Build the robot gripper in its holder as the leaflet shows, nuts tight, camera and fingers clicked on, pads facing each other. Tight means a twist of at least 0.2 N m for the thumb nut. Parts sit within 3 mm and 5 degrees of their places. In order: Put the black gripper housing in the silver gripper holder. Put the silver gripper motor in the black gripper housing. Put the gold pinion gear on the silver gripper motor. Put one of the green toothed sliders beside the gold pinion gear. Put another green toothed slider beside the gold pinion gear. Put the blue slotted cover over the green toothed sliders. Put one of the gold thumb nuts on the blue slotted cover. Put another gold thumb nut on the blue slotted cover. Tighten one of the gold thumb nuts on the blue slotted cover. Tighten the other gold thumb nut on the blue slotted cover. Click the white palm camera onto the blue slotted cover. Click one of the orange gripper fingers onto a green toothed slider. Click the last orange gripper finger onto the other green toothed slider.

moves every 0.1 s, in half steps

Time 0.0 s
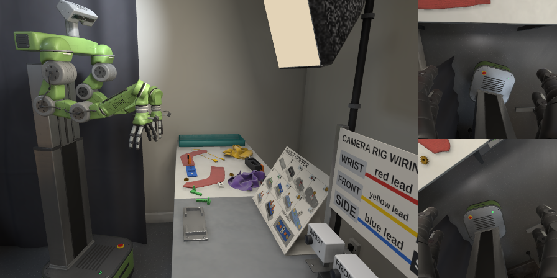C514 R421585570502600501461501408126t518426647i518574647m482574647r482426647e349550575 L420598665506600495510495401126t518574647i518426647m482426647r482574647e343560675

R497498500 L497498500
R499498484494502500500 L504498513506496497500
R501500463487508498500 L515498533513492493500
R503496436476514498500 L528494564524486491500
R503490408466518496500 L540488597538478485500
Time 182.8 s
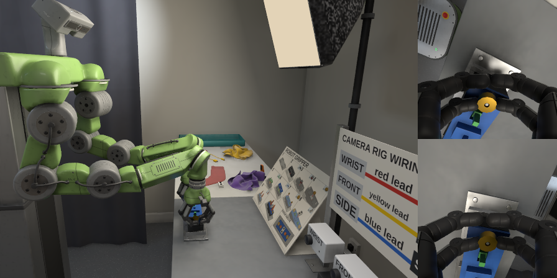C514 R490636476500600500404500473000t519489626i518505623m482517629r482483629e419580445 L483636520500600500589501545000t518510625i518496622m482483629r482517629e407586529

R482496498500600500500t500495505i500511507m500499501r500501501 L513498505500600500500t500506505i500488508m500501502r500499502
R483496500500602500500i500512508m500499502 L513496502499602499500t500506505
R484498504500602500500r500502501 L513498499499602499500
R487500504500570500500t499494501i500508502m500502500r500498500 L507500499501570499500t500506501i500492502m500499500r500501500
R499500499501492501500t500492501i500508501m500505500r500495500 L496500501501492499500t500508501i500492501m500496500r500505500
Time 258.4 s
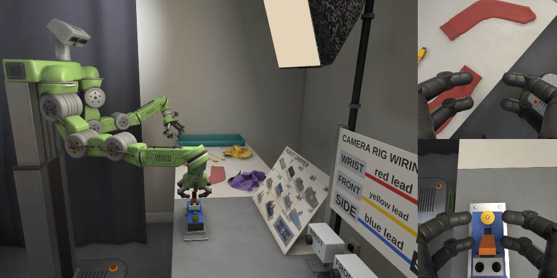C514 R485623513493582557599501512034t518475631i518525631m482524630r482476630e416570500 L449602669542582461432500427034t518525631i518475630m482475630r482525630e368573643

R497452500t500507500i500495500m500495500r500505500
R497450494i500495500
R497462489501500499500i500495500m500495500r500505500
R499476490t500502500i500495500m500495500r500505500
Ri500495500m500495500r500505500
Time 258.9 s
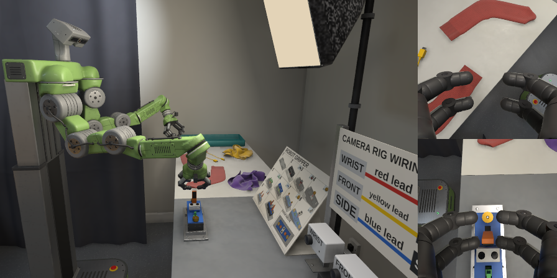C514 R486613511494582557599500512020t518482631i518518631m482517630r482483630e416564499 L449602669542582461432500427034t518525631i518475630m482475630r482525630e368573643

Rt500503500i500495500m500495500r500505500
Rt500503500i500495500m500495500r500505500
Rt500504500i500495500m500495500r500505500
Rt500504500i500495500m500495500r500505500
R497504500t500504500i500495500m500495500r500505500
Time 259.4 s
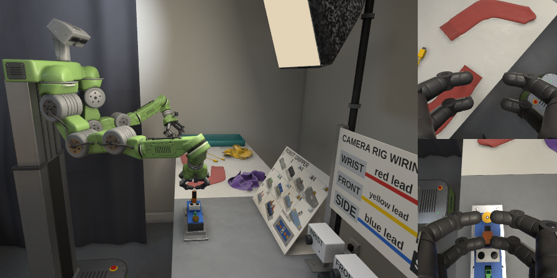C514 R486614511493582557599500512009t518486631i518511631m482511630r482489630e416563499 L449602669542582461432500427034t518525631i518475630m482475630r482525630e368573643

R497510500t500504500i500495500m500495500r500505500
R497512500t500504500i500495500m500495500r500505500
R497508500t500505500i500495500m500496500
R497510500t500505499
R496514501t500500499i500499499m500499500r500501500
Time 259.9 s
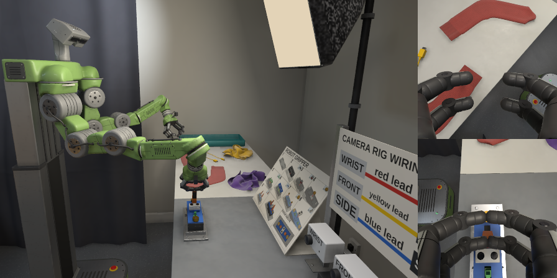C514 R486615511494582557599499512000t518493631i518506632m482506631r482493630e416565499 L449602669542582461432500427034t518525631i518475630m482475630r482525630e369573643

R496516501t500502498i500496497m500496498r500504498
R497520500i500495497
R499522501
R496524501r500504500
hold
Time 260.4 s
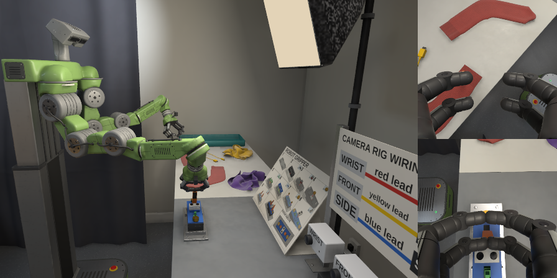C514 R486616511495582556599498512000t518492631i518505630m482506629r482494628e416565499 L449602670543582461432500427034t518525631i518475630m482475630r482525630e369573643

Rm500496500
hold
R496524501503500503500t500502499i500497498
hold
Rm500497500
R494522500t500501499r500503501
R494512500
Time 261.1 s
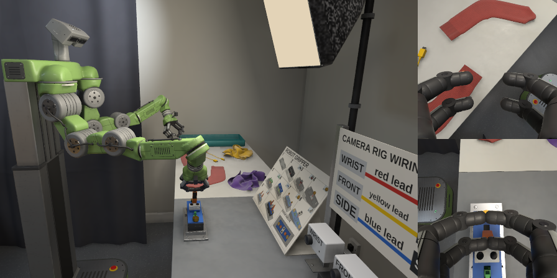C514 R486616511495583556599498512000t518492631i518505630m482506629r482494628e416565499 L449602670543582461432500427034t518525631i518475630m482475630r482525630e369573643

R496504501i500498499
R496496501t500497499i500503499m500502500r500498501e501502499
R494490500t500490500i500512500m500511501r500489502e501504499
R496488498t500486502i500518500m500517501r500484501e503500497
Rt500488501i500516501r500485501e504498499
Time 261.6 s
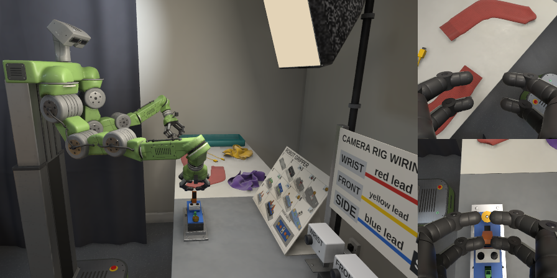C514 R486615511494582557599500512015t518483631i518514630m482514630r482486630e416565499 L449602669542582461432500427034t518525631i518475630m482475630r482525630e369573643

Rt500494500
Ri500504500r500496500
Ri500501500m500501500r500499500
R499502501r500501500
R499510501
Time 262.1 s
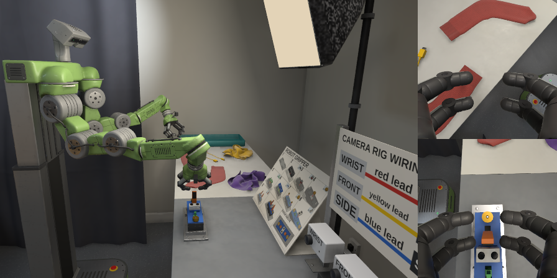C514 R486614511494582557599500512030t518477631i518523631m482523631r482477631e416566499 L449602669542582461432500427034t518525631i518475630m482475630r482525630e369573643

R497520503
R496526501
R496526501t500503500i500497500m500497500r500503500
R499516501t500509500i500492500m500491500r500505500
Rt500510500i500490500m500493500r500505500
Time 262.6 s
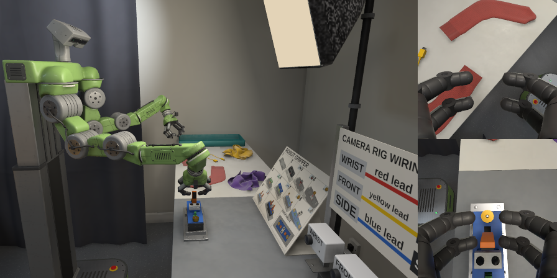C514 R486620512493582557599500512027t518479631i518522631m482522631r482479631e416569499 L449602669542582461432500427034t518525631i518475630m482475630r482525630e369573643

R497498500t500503500i500495500m500495500r500505500
Rt500501500i500495500m500495500r500505500
Rt500501500r500505500
Ri500498500m500499500r500500499
Rt500499499i500498499m500497498r500503498
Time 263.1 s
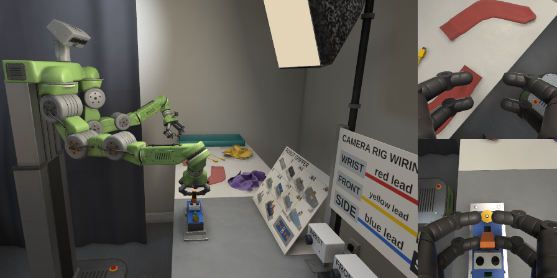C514 R486620512494582557599500512010t518486631i518513631m482515632r482484632e416569499 L449602669542582461432500427034t518525631i518475630m482475630r482525630e369573643

Rt500501498i500495497m500493496r500507496
Rt500504496i500491494m500489493r500512494
Ri500492495m500488494r500512494
Rt500503498i500495497m500489494
Ri500499500m500490495r500510495
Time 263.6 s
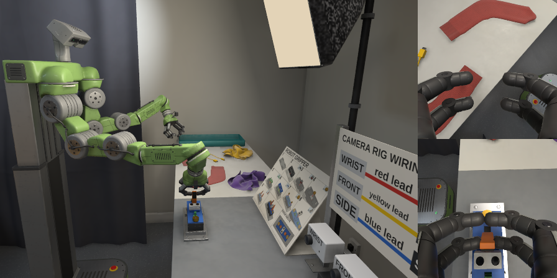C514 R486620512494582557599500512000t518490627i518505626m482514630r482485630e416569499 L449602669542582461432500427034t518525631i518475630m482475630r482525630e369573643

Rt500499501i500501502m500491496r500509496
R497496500t500498501i500502502m500492496r500508496
R497494500t500498503i500508504m500498500r500503500
R497494500i500507504m500498500
R497492500i500506503m500497500r500504500
Rt500500501r500505499
Rm500495498
